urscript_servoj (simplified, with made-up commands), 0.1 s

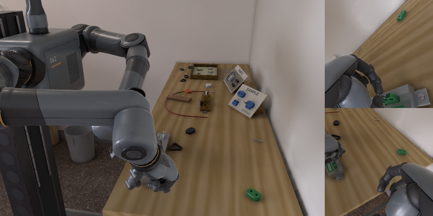R joints 53 90 -54 94 124 -72 -18, 520 -362 152, -42 15 -89, 73 63 -24, 24, tips 17 19 107, 26 74 109, 6 44 75, -13 40 66. L joints 96 0 -94 69 -118 98 -68, 471 -128 45, 4 25 -97, -89 -43 -15, 0, tips 17 -37 107, 25 -54 109, 6 -44 69, -13 -41 62. Torso joints 613. Base. Camera 682 -889 592, -21 89 -40, 98 22 -2
right: servoj([0.9254, 1.5624, -0.9359, 1.6422, 2.1593, -1.2536, -0.3207])
right: rq_move(192)
right: set_thumb([0.017, 0.019, 0.107])
right: set_index([0.026, 0.074, 0.109])
right: set_middle([0.006, 0.044, 0.075])
right: set_ring([-0.013, 0.040, 0.066])
left: servoj([1.6810, 0.0059, -1.6437, 1.2093, -2.0666, 1.7185, -1.1845])
left: rq_move(255)
left: set_thumb([0.017, -0.037, 0.107])
left: set_index([0.025, -0.054, 0.109])
left: set_middle([0.006, -0.044, 0.069])
left: set_ring([-0.013, -0.041, 0.062])
set_torso([0.613])
set_base([0.000, 0.000, 0.0000])

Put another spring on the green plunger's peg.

right: rq_move(193)
right: set_middle([0.006, 0.044, 0.074])
left: servoj([1.6774, 0.0098, -1.6424, 1.2118, -2.0667, 1.7119, -1.1825])
left: set_thumb([0.018, -0.039, 0.106])
left: set_index([0.025, -0.051, 0.107])
left: set_ring([-0.013, -0.041, 0.061])
set_base([0.000, 0.000, 0.0004])
